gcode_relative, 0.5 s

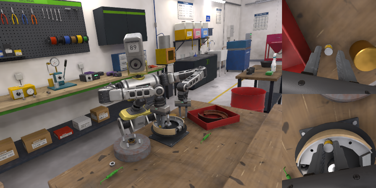R 450 -69 106, 1 -1 -100, -94 -33 -1, 17. L 305 207 40, 0 0 -100, -65 -76 0, 30. Base. Camera 1226 -518 567, -88 39 -28, 43 90 -10

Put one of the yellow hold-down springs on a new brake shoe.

T1 G91 G1 X-0.3 Y-0.1 Z-20.6 A0.0 B0.0 C0.0 S0.0
